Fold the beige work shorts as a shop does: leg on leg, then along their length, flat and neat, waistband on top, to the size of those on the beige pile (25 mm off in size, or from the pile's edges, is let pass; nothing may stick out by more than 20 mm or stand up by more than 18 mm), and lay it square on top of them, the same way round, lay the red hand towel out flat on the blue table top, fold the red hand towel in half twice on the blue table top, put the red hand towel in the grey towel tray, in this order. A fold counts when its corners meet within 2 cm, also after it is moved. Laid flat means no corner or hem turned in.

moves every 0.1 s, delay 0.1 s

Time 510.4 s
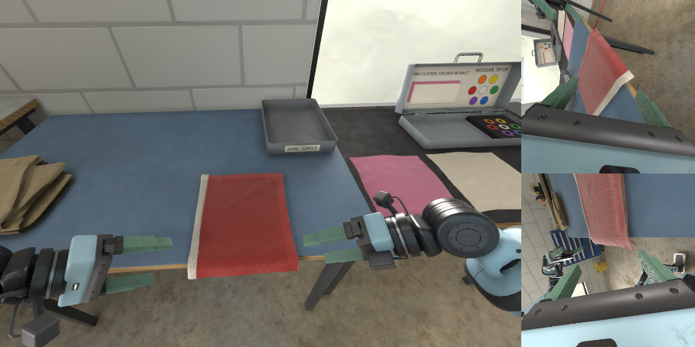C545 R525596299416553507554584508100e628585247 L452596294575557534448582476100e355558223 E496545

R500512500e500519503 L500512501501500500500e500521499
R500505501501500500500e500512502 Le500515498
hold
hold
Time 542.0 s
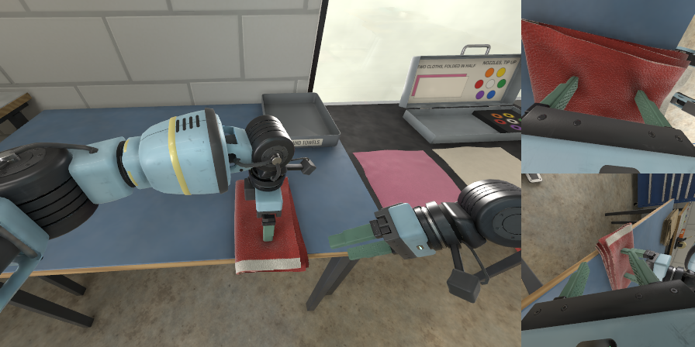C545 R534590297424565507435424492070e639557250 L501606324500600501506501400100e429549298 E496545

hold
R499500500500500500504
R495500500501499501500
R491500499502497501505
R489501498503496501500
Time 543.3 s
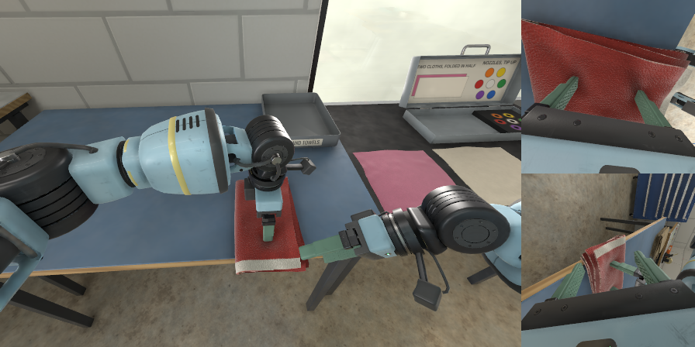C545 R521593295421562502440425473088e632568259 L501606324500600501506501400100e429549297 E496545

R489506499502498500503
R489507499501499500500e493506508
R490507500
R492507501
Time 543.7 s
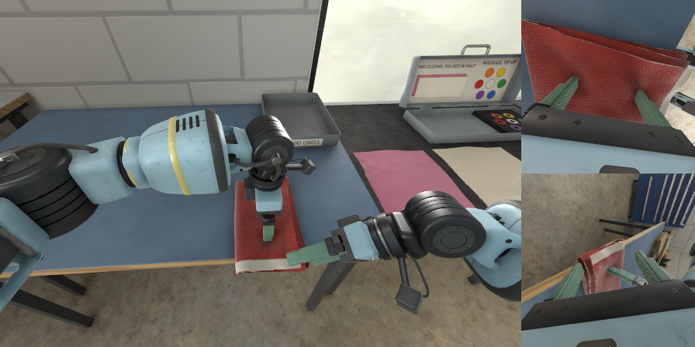C545 R517596294421561501441425470091e630570261 L501606324500600501506501400100e429549297 E496545

R493506500
hold
hold
R500500500
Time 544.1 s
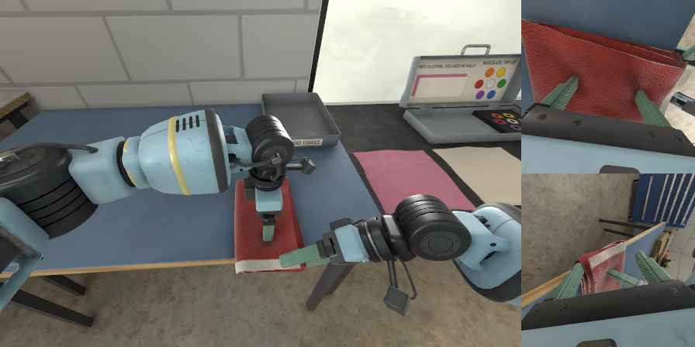C545 R514597295421561501441425470091e628573263 L501606324500600501506501400100e429549298 E496545

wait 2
R500501500
R501503500
R501505500
R501506500
R500506500
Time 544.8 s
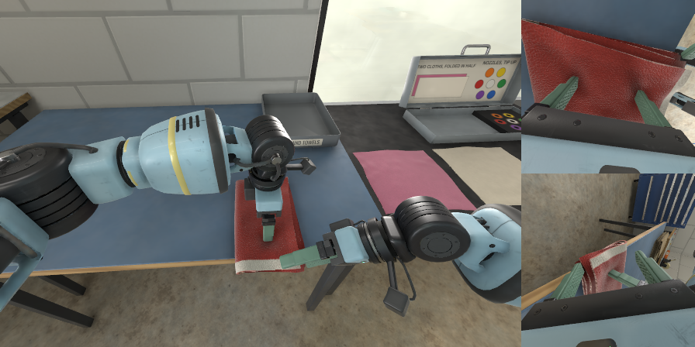C545 R515599295421561501441425470091e628573262 L501606324500600501506501400100e429549298 E496545

R500506500
R500506500
R500506500
R500505501
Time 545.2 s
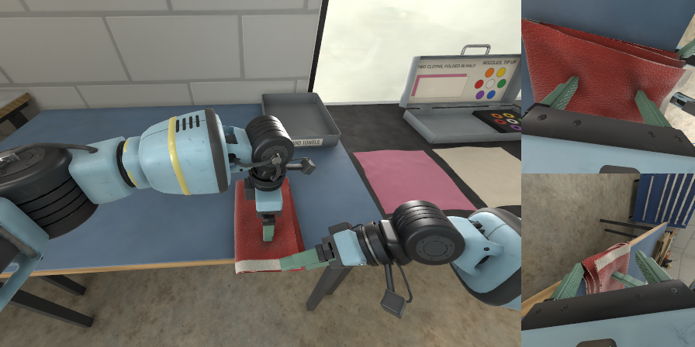C545 R515601294421561501441425470091e628574262 L501606324500600501506501400100e429549298 E496545

R500504501
hold
hold
hold
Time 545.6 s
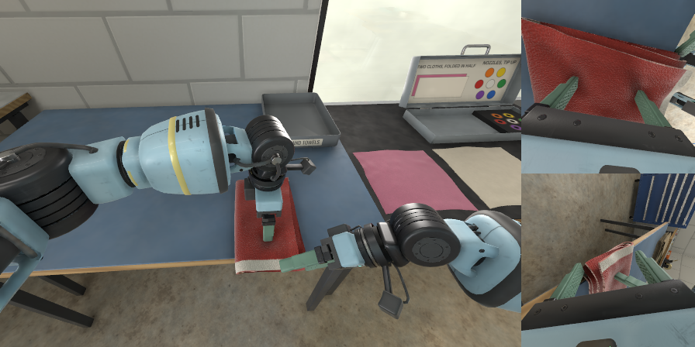C545 R515603295421561501441425470091e628574262 L501606324500600501506501400100e429549298 E496545

R501501498503497500500
R501502495506494501500
R502503494508493501500
R502503493509493501500
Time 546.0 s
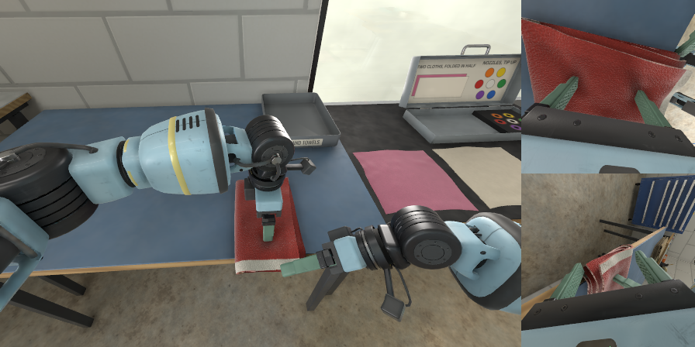C545 R515603293420560501444427461091e629574260 L501606324500600501506501400100e429549298 E496545

R502504493510492501500
R502504493510491501500
R502505494510490501500
R501505495510491501500
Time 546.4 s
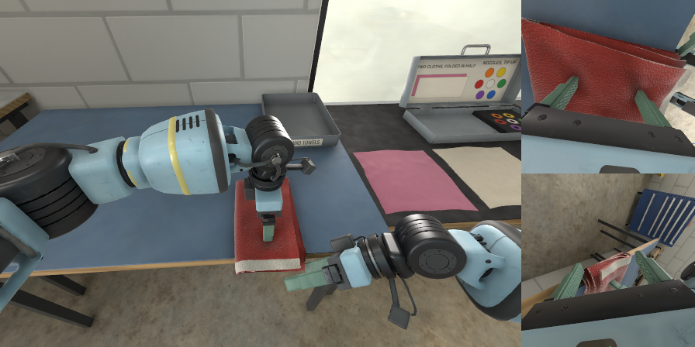C545 R516605290419559499452433443091e630574258 L501606324500600501506501400100e429549298 E496545

R500504497506495500500
R498504499
R495504500
R493504500
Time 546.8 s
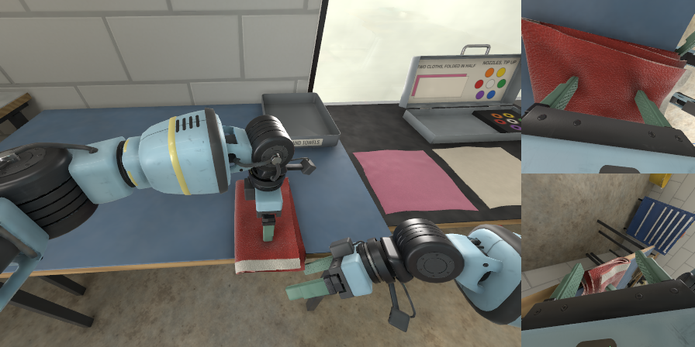C545 R515607289419559499455436438091e630575258 L501606324500600501506501400100e429549298 E496545

R492503499
R492503499
R492504500
R491504500
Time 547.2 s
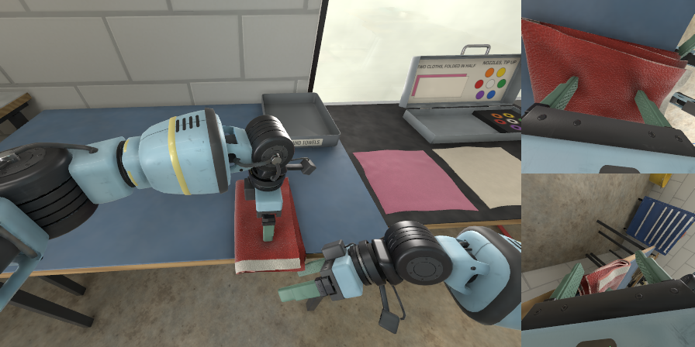C545 R512608289419559499454436438091e627577259 L501606324500600501506501400100e429549298 E496545

R492503500
R493503500
R496502500
hold
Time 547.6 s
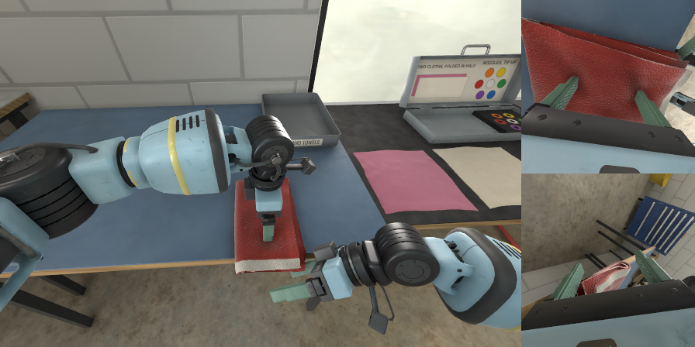C545 R509609289419559499454436438091e625580261 L501606324500600501506501400100e429549298 E496545

hold
R499497501498501501497
R499494502495503501500
R499492503494504500497
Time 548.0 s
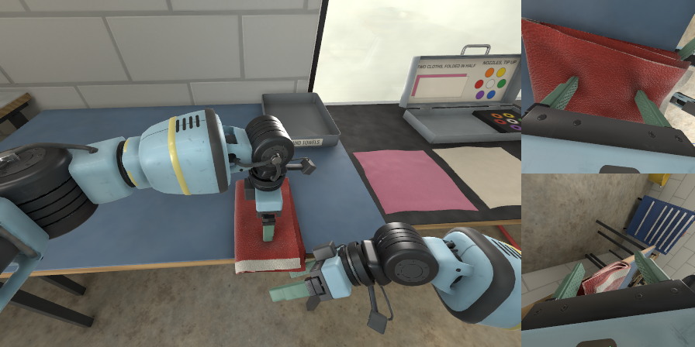C545 R509608290419559498454434441088e624580262 L501606324500600501506501400100e429549298 E496545

R500493503493504500491
R500493503493504500500
R500493504493505500493
R500494504493505500500
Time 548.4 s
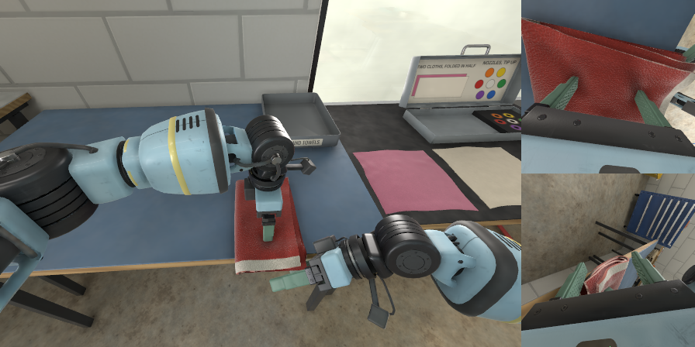C545 R508605291419559498450429451072e624580263 L501606324500600501506501400100e429549298 E496545

R501495504493505500490e501495504
R502495504492505500500
R502495505491506500488
R502497505490506500500
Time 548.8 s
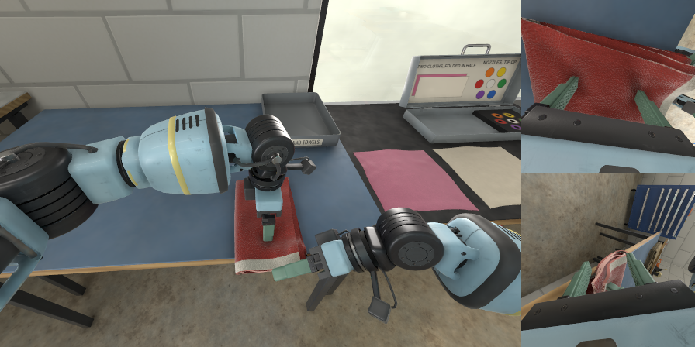C545 R509603292419558497447424462055e624578264 L501605324500600501506501400100e429549297 E496545

R503498504490506501488
R504499504491506501500
R504499503491506500490
R503500503491506500500
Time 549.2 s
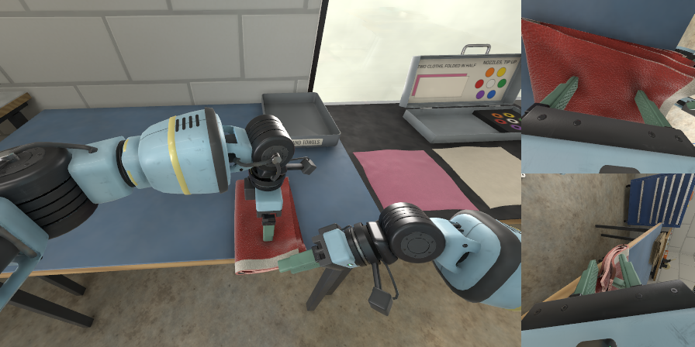C545 R510602294418557496445420478031e625578264 L501605324500600501506501400100e429549298 E496545

R503500502492505501491
R503501502494504501500
R502501501495503500495
R501501501496503500500
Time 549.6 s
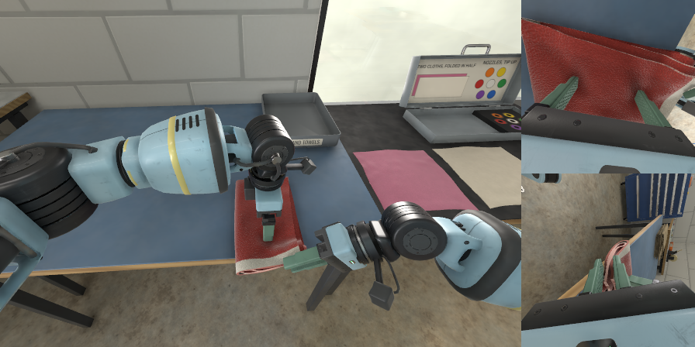C545 R512602295417556496444417491014e625577263 L501605324500600501506501400100e429549298 E496545

R501500501496503501500
hold
hold
hold
